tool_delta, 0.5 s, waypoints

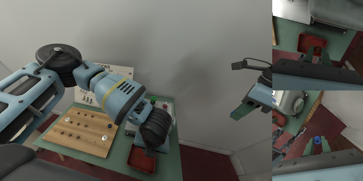R 334 254 173, 0 100 1, 82 0 58, 25. L 53 437 119, 0 100 0, 97 0 -22, 25. Base. Head 13 41. Camera 505, 0 66 75, 100 0 0

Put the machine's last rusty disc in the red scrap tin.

R500500500500500500494 L483494526500500500497 B500500500 E499500
